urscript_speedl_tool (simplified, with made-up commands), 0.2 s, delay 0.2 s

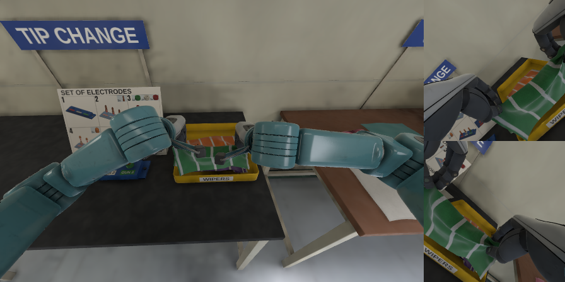R 84 335 323, 0 97 23, 0 -23 97, 0, tips 16 40 123, 21 53 125, 4 54 124. L -90 314 322, -1 97 24, 0 24 -97, 0, tips 15 -41 123, 21 -55 125, 4 -55 124. Base. Head 0 43. Camera 535, 0 68 73, 100 0 0

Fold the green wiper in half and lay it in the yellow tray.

right: speedl(in_tool([0.000, 0.000, 0.000, 0.00, 0.00, 0.00]), a=5)
right: rq_move(255)
right: set_thumb([0.000, 0.000, 0.000])
right: set_index([0.000, 0.000, 0.000])
right: set_middle([0.000, 0.000, 0.000])
left: speedl(in_tool([0.000, 0.000, 0.000, 0.00, 0.00, 0.00]), a=5)
left: rq_move(254)
left: set_thumb([0.000, 0.000, 0.000])
left: set_index([0.000, 0.000, 0.000])
left: set_middle([0.000, 0.000, 0.000])
set_base([0.004, -0.079, 0.00])
set_head([0.00, 0.00])
